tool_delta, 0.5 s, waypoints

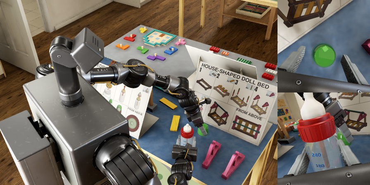R 163 1123 1067, 23 5 97, 97 0 -23, 59. L 257 1158 1178, 41 91 2, 5 0 -100, 80. Base. Camera 1197, -4 61 79, 100 6 0

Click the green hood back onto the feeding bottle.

R496500500500499500486 L499500517501500499500 B500500500
